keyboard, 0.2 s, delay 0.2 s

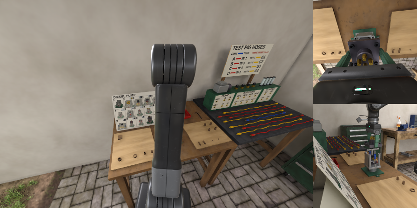R 121 511 560, 0 100 0, 97 0 25, 84. Base. Camera 700, 0 55 84, 100 0 0

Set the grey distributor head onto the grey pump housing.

> f9 w1 e1 x10
